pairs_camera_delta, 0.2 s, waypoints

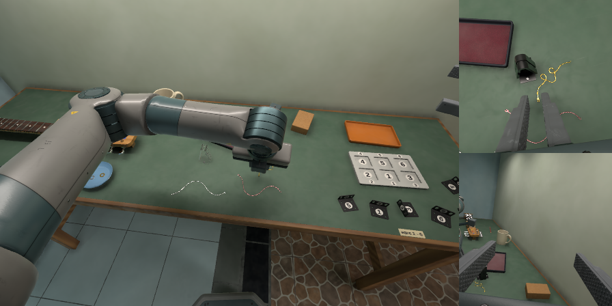R 453 -132 434, -77 -43 47, 63 -64 45, 128. L 87 43 630, 9 33 94, 97 17 -15, 20. Camera 556, 0 -65 -76

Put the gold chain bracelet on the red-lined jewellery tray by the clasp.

R: position x=+0 y=+0 z=+0 rotation rx=+0.1 ry=+0.0 rz=+0.0 | L: position x=+2 y=+4 z=+9 rotation rx=-7.1 ry=-1.5 rz=+0.6
